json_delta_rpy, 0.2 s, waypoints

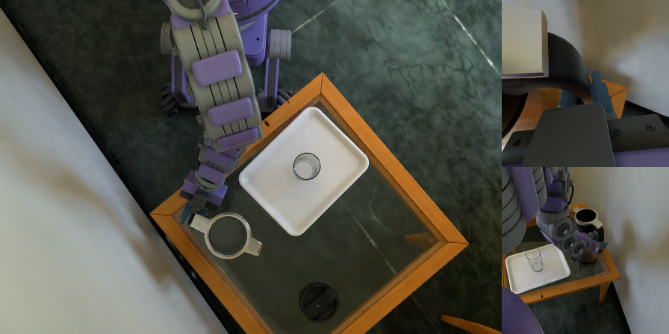R 618 -41 594, 71 -33 -62, -35 -93 10, 19. Base. Camera 630 116 2187, -9 -1 -100, -6 100 -1

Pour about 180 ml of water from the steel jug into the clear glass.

{"arm": {"position": {"x": 8.1, "y": 18.2, "z": 12.9}, "rotation": {"roll": -5.2, "pitch": 1.8, "yaw": 0.3}, "grip": 0.00}}
